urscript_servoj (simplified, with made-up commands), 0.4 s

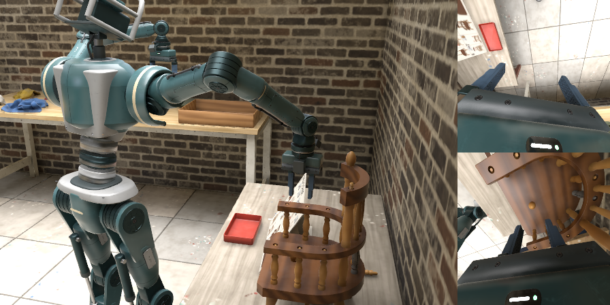R joints 36 117 -75 95 -68 56 -36, 197 -642 437, -1 -1 -100, 19 -98 1, 46. L joints 118 32 -101 82 113 -98 49, 500 165 667, 0 0 -100, 0 100 0, 110. Torso joints 489. Base. Camera -906 -1137 965, 78 53 -32, 56 -83 0
right: servoj([0.6364, 2.0470, -1.3026, 1.6600, -1.1904, 0.9770, -0.6318])
right: rq_move(149)
left: servoj([2.0572, 0.5618, -1.7606, 1.4342, 1.9659, -1.7025, 0.8601])
left: rq_move(0)
set_torso([0.489])
set_base([0.000, 0.000, 0.0000])

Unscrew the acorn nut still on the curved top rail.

right: servoj([0.5226, 2.1470, -1.0874, 1.6109, -1.0533, 1.1328, 0.1943])
left: servoj([2.0565, 0.5623, -1.7608, 1.4354, 1.9655, -1.7013, 0.8607])
set_base([0.000, 0.000, 0.0001])
